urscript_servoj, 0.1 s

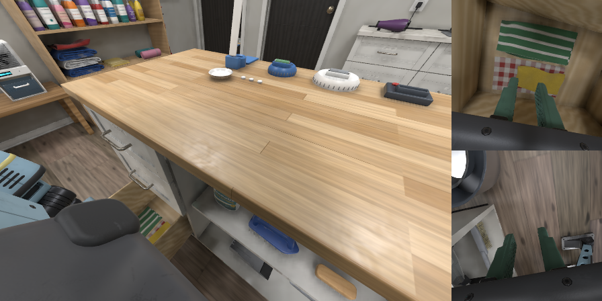R joints 11 120 -42 136 30 -23 -6, 240 -459 499, 0 -1 -100, -100 0 0, 31. L joints 52 107 -87 120 -152 21 152, 184 561 446, 5 11 -99, 100 -1 5, 25. Torso joints 152. Base. Head 35 44. Camera 265 47 1043, 59 41 -69, 57 -82 0
servoj([0.1927, 2.1002, -0.7392, 2.3741, 0.5302, -0.4094, -0.1068]) # right
rq_move(182) # right
servoj([0.9120, 1.8694, -1.5220, 2.0946, -2.6469, 0.3710, 2.6605]) # left
rq_move(197) # left
set_torso([0.152])
set_base([0.000, 0.000, 0.0000])
set_head([0.6096, 0.7663])

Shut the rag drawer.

servoj([0.1950, 2.1016, -0.7416, 2.3756, 0.5296, -0.4086, -0.1059]) # right
servoj([0.9146, 1.9017, -1.6071, 2.0305, -2.5806, 0.1058, 2.5548]) # left
set_base([0.000, 0.000, -0.0004])
set_head([0.6110, 0.7661])
